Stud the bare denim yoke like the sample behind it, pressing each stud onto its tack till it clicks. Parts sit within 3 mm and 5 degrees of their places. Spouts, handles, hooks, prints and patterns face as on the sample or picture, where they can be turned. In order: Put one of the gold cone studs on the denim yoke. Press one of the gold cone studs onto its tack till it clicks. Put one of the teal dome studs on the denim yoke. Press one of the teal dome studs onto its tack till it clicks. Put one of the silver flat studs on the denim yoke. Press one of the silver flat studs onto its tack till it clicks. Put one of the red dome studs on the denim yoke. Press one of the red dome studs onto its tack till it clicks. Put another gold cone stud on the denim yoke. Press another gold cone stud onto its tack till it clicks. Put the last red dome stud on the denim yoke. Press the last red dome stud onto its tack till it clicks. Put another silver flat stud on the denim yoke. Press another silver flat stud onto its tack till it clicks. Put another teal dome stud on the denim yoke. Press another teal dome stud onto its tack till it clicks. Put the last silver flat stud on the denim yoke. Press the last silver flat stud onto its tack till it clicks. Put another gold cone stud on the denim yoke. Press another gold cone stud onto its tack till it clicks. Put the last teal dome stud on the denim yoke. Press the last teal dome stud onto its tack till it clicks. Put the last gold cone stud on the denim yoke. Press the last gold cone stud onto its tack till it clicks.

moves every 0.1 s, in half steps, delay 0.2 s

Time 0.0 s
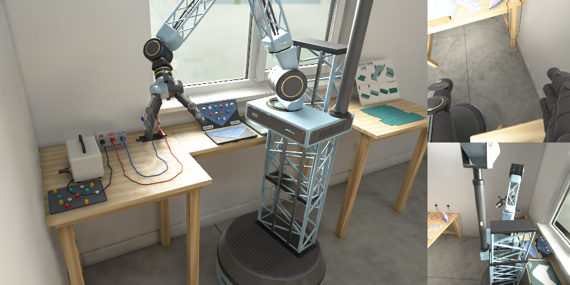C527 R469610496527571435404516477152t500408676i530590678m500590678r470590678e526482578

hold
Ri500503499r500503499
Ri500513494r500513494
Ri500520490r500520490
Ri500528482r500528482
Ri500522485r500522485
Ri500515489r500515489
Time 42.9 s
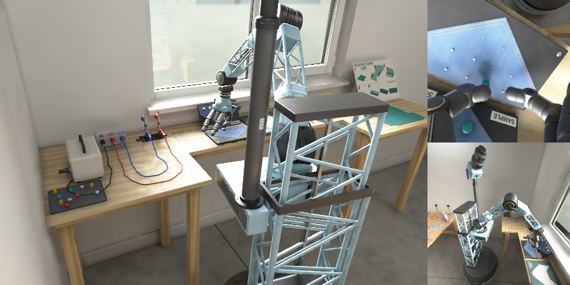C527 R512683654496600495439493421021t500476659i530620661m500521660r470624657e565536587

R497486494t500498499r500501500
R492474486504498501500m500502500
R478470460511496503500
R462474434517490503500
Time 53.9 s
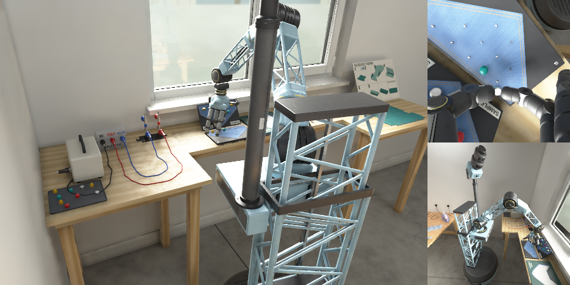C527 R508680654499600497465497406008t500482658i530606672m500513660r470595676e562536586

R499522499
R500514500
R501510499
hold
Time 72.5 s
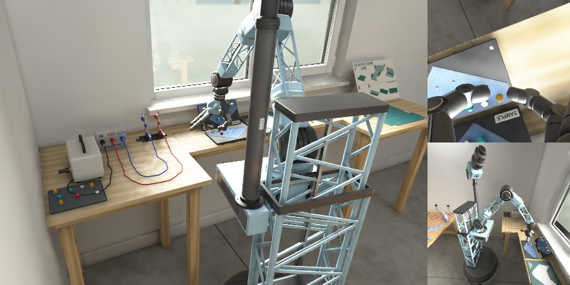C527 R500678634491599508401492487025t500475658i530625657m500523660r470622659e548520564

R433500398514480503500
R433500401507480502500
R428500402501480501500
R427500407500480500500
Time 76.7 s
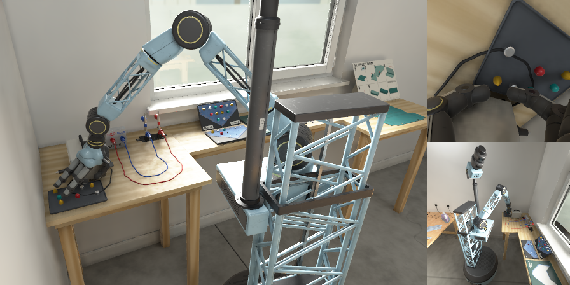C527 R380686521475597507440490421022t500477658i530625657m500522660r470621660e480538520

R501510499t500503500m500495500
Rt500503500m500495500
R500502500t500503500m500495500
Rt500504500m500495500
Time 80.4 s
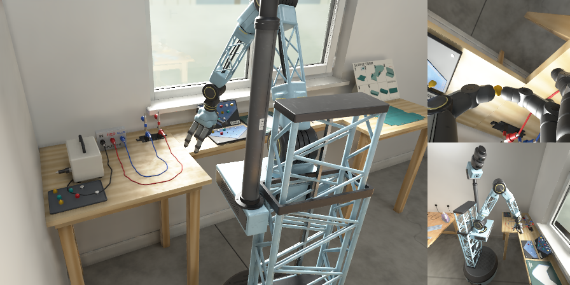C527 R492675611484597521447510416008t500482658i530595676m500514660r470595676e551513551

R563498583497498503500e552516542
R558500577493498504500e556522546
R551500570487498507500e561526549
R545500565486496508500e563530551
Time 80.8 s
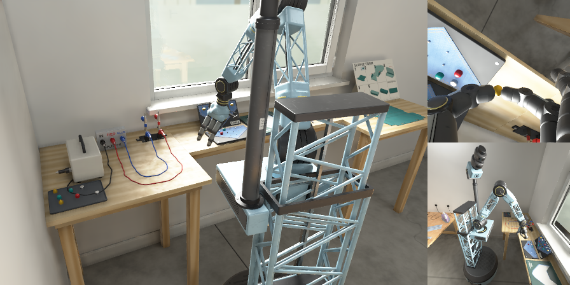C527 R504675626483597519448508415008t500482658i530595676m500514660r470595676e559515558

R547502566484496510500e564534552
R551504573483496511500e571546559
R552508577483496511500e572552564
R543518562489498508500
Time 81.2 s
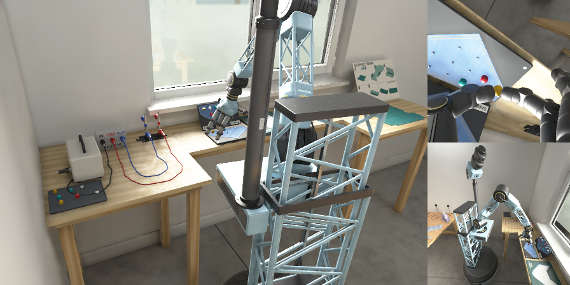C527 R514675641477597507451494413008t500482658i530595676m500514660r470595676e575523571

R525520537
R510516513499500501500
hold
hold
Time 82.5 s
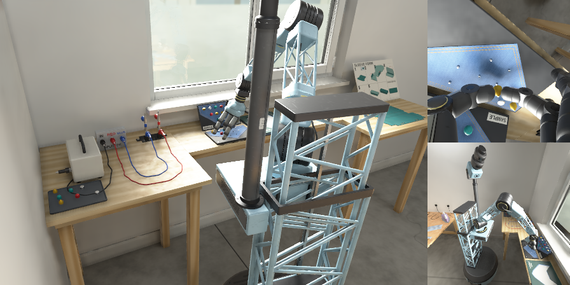C527 R520685650473596501452487413008t500482658i530595676m500514660r470595676e583534583

R500508500
hold
hold
R500500500t500502499m500495498
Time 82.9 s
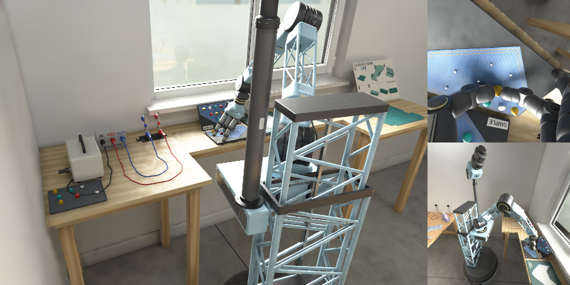C527 R520686650473596501452487413008t500482658i530596675m500514660r470595676e583535584

R500498500t500500501m500499500
Rt500499500m500501500
hold
R500498500t500498500m500502500
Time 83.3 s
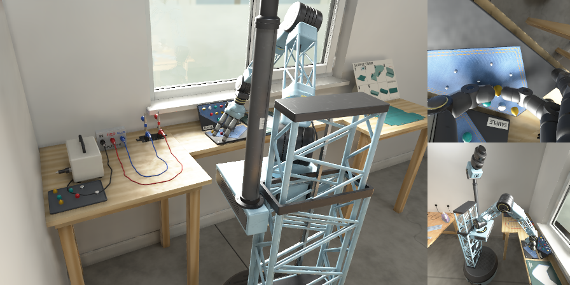C527 R520686650473596500452487413008t500482658i530596675m500514660r470595676e583535584

R499494499500500497500t500498500i500502499m500503500r500502499
R496484496496498484500t500495500i500504498m500506500r500504498e462488492
R490476493492496472500t500496500i500516491r500515492e432484490
R482480484491496464500i500520489r500520488e415486490
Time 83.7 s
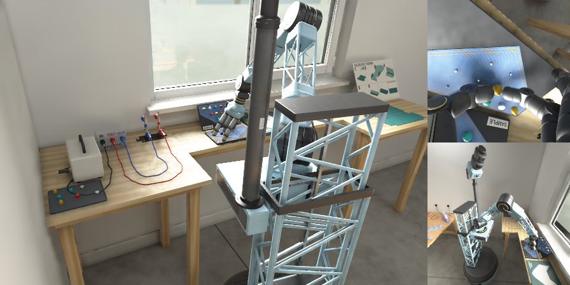C527 R520685649476597500452488413014t500480658i530597675m500517660r470596676e580533583

R479488478492498469500i500516490r500520488e414490491
R485496481496498479500i500512492r500516489e439494495
R493502490i500509493r500510492
R500512497499500496500i500508494
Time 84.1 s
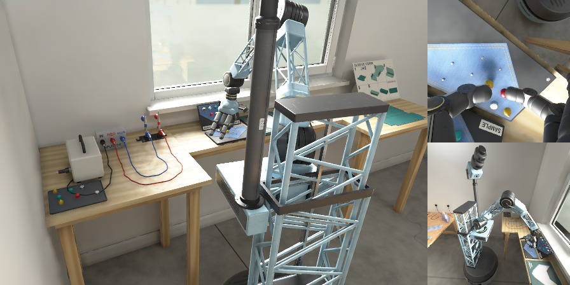C527 R517682646495600495452493413020t500477658i530617663m500520660r470619662e566531581

R501518499r500503497
R499520501i500502498r500505496
R499524499t500500501r500503497
R499528499499500501500r500504497
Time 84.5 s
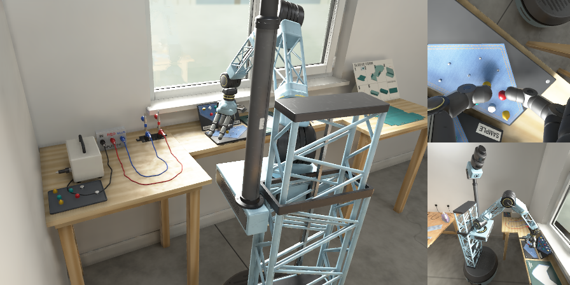C527 R517684646497600494452494413019t500478656i530624658m500520660r470621661e564532582

R500530497t500497505i500503497r500501499
R499532496r500501499
R497526494t500495508
R495502491t500494510r500502498
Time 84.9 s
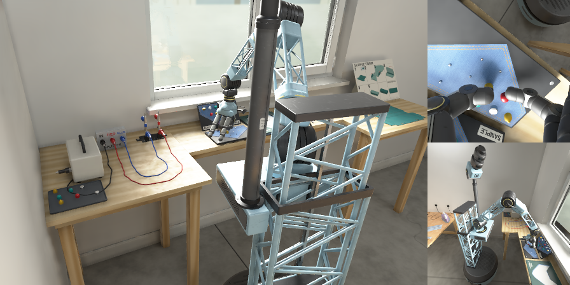C527 R518685647497600496452495413016t500481652i530622659m500520660r470624657e564532583

R493478490t500493511
R496478493t500493510
R499488499
Rt500501498
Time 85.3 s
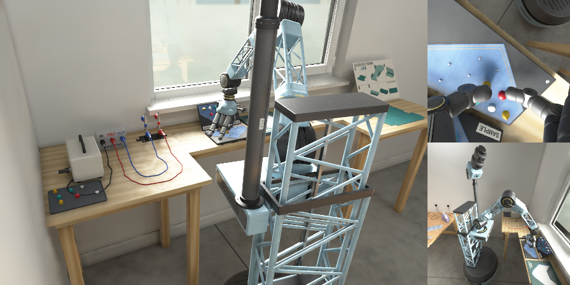C527 R517683646497600495452494413021t500476660i530622659m500520660r470623659e564531581

Rt500503496
Rt500504495
R497492497t500500497m500503500
R495482491503500500500
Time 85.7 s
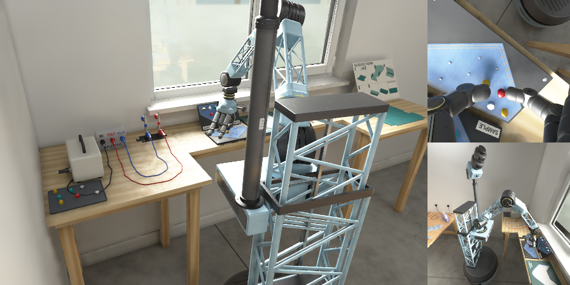C527 R517682645497600494452493413021t500476659i530622659m500520660r470623659e565531581

R484474474507498502500
R467478448514496503500
R452486424521492505500
R442492406530490508500
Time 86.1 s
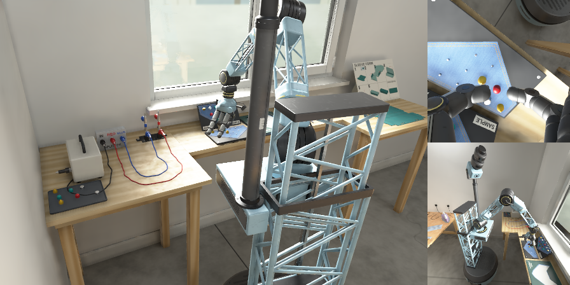C527 R514678641496600499453497412025t500475658i530622659m500523660r470623659e564526575

R437496397531488509500
R434498397525486509500
R433500401515484507500
R433500404507484504500
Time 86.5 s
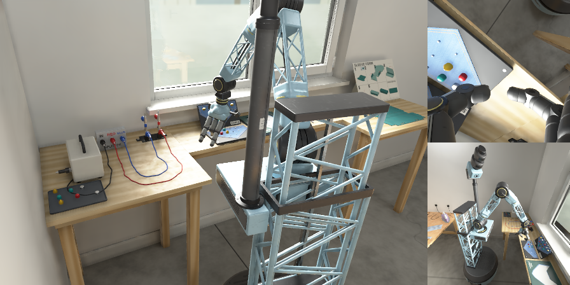C527 R502677622490598518460512409025t500475658i530622659m500523660r470623659e554516558

R430500404503486503500
R425500405499486501500
R424502407496486501500
R424500409496484501500
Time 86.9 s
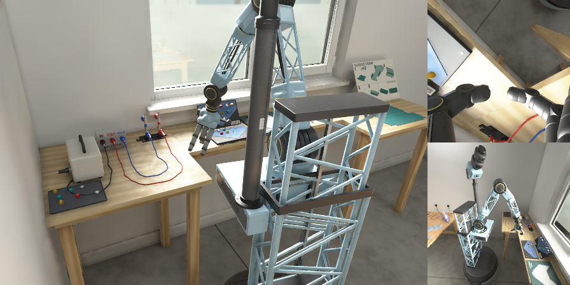C527 R488677603486597520469515406025t500475658i530622659m500523660r470623659e544512547

R423502408497484503500
R418500409497484503500
R417500411497484503500
R417500414497484503500
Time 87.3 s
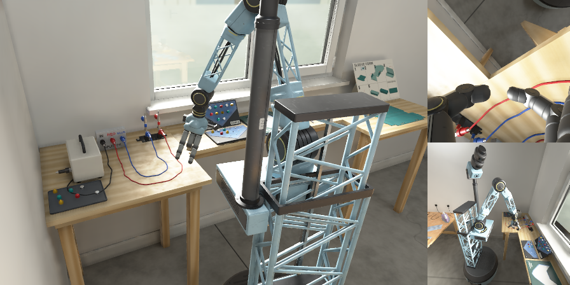C527 R472677584483597517479513403025t500475658i530622659m500523660r470623659e537511541

R418502412497484503500
R417502414497486503500
R417500414496486504500
R415500415497484506500
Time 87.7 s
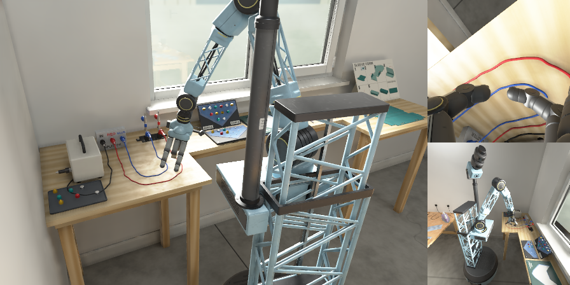C527 R455677567480597514489512401025t500475658i530622659m500523660r470623659e528512537

R417500416499484504500
R415502415499484504500
R413500415500486506500
R414500416498484507500
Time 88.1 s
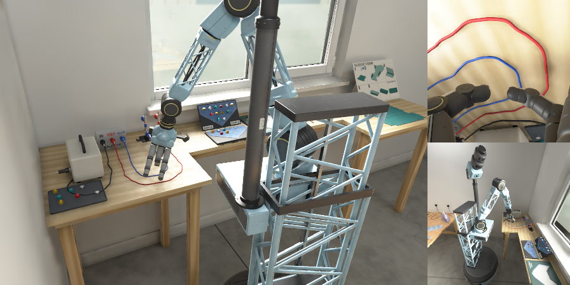C527 R438677549476597510499510401025t500475658i530622659m500523660r470623659e519515533

R412500418498484507500
R411500422500486506500
R411500422499486504500
R410500420499484501500
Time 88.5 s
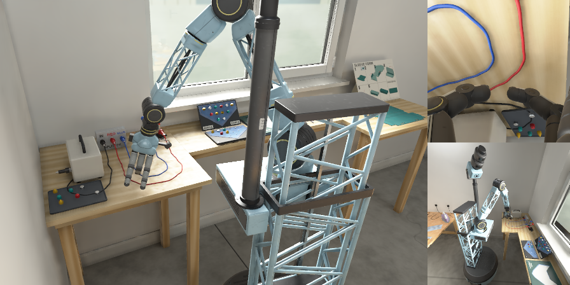C527 R421677533472596507509510401025t500475658i530622659m500523660r470623659e509518528

R408502428497484497500
R404502429497486489500e432548507
R399504433498486480500e422562514
R399506439496486473500
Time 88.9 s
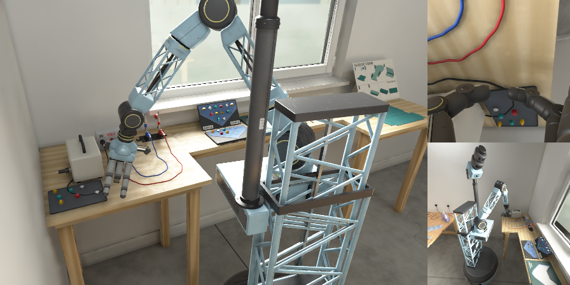C527 R402678518474597503519509402025t500475658i530622659m500523660r470623659e497526528

R401508449498488472500
R403510457499490473500
R412514460499492479500
R437522472499494487500
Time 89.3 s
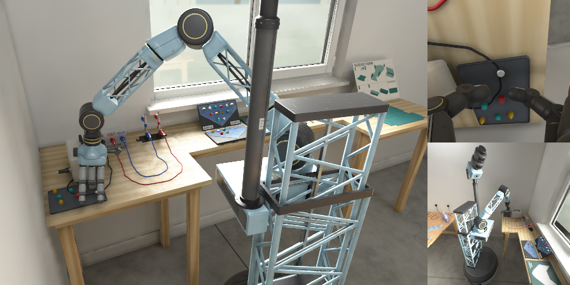C527 R385679508491600501528503404025t500475658i530622659m500523660r470623659e484538530

R464524485500498494500
R486516494
hold
hold
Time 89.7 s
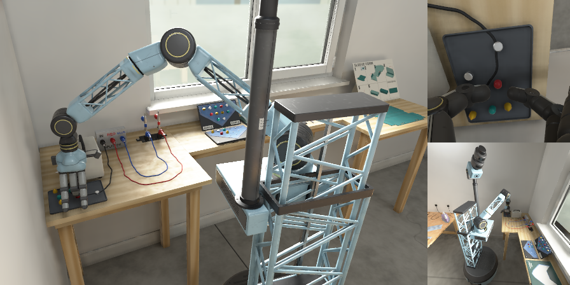C527 R373684502501600500532500405025t500475658i530622659m500523660r470623659e469554528

hold
R500514500t500501500i500503498m500499500r500502498
R500528500t500505500m500495500
R500534500
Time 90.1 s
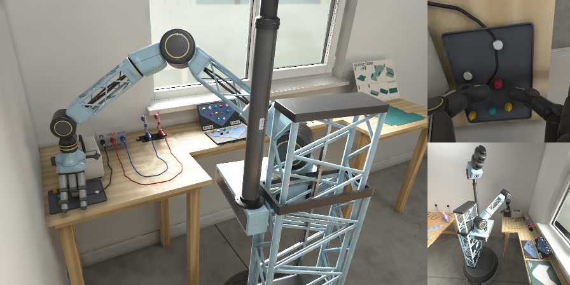C527 R373684502500600500532500405025t500475658i530623659m500523660r470623659e469554528

R500524500m500494500
Rt500503500m500494500
R501504501t500503500m500494500
Rt500503500m500494500
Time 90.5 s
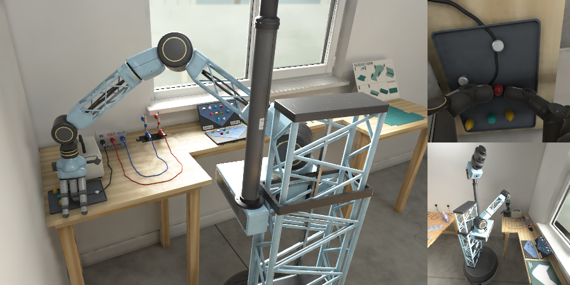C527 R373690502500600500532500405014t500480658i530624657m500517661r470622660e467557528

Rt500504500m500494500
Rt500499499m500499499
Rt500501498i500498502m500496497r500502498
R500500500t500503497i500493506m500494495r500498501
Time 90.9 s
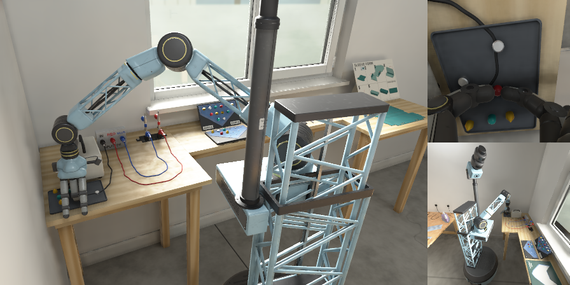C527 R373690502500600500532500405008t500482659i530624657m500513661r470622660e467557528

Rm500494497r500494505
Rt500505498i500492506m500493497r500493505
R501488499i500492506r500495504
R503474500i500492506m500492496r500496503
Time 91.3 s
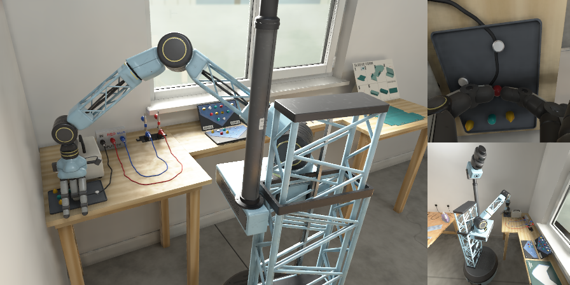C527 R373690502500600500532500405008t500481658i530618663m500512660r470614666e467557528

R514458506500500503500t500505498i500492505r500498501
R534448518500502508500i500492505r500498501
R559446529500506514500i500492505
R577452537501510521500i500492505r500496502e590406522
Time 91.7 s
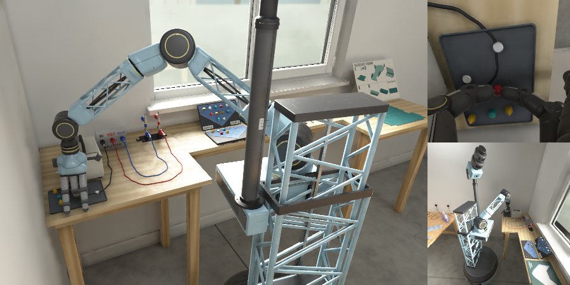C527 R376683503498600500531501405008t500481658i530608669m500512660r470608670e472550529

R587464541501512527500i500492505r500495503e600404512
R591472548501512530500i500494503r500494503e605406496
R595474556499514528500r500495503
R596480563502514523500
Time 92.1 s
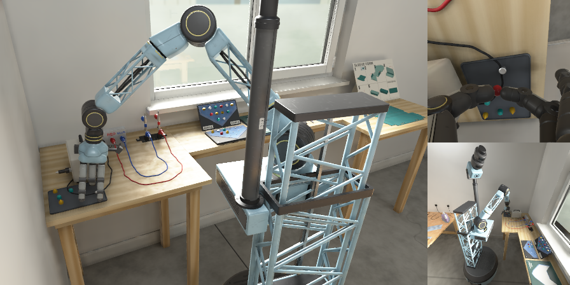C527 R392675512480598502523507403008t500481658i530599675m500512660r470604672e491531531

R595486573503516517500i500497501r500496502
R592488575503514509500
R590490580500516503500
R588492582501516499500
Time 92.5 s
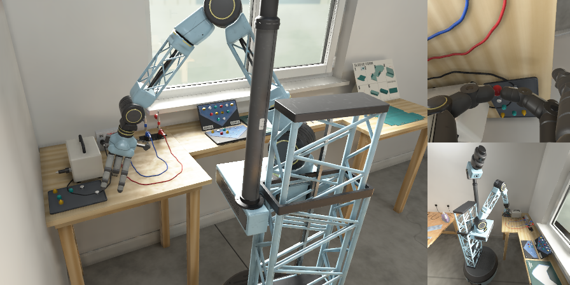C527 R410671526467594506512510401008t500481658i530596676m500512660r470599675e509518527

R585496582500516497500r500498501
R585496582501516496500
R585496585500516494500
R583496584500516494500
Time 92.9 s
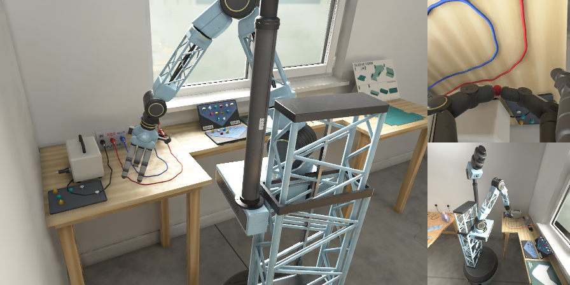C527 R428670542469594510501510401008t500481658i530595676m500512660r470597676e521513530

R582498585501516496500
R582500588501516496500
R582500585503516494500
R582500588503516494500
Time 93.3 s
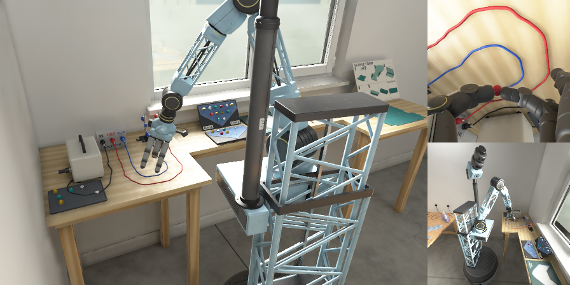C527 R444670559472595513490511401008t500481658i530595676m500512660r470597676e531511534

R580500586503516497500
R580500589503518497500
R580500589501518496500
R579500588501516496500
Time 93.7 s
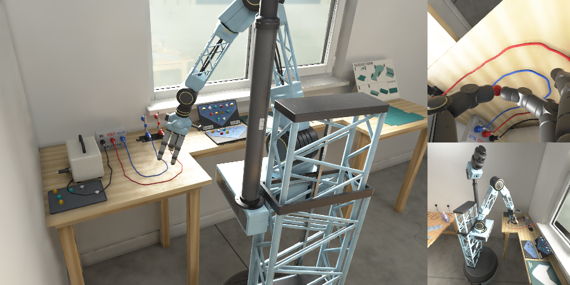C527 R460670577476596517479512403008t500481658i530595676m500512660r470597676e539510537

R579502588501516496500
R579502591503516497500
R577502592501516496500
R576502593500516494500
